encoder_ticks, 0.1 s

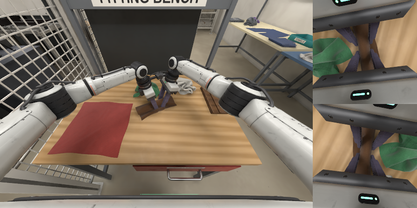R joints 76 3 -77 35 87 -83 -80, 593 -33 878, -9 24 -97, 94 34 0, 44. L joints 75 13 -83 63 81 -73 -22, 578 12 878, 9 -25 -96, -94 -34 0, 43. Torso joints 402. Base. Head 0 49. Camera 148 0 1368, 66 0 -75, 0 -100 0
2913,2080,1176,2451,3032,1104,1141,44,2900,2195,1109,2768,2965,1221,1802,43,402,0,0,2048,2048,2602

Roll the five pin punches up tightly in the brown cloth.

2914,2077,1177,2444,3032,1104,1137,44,2900,2195,1109,2768,2965,1222,1802,42,402,0,0,2048,2048,2601
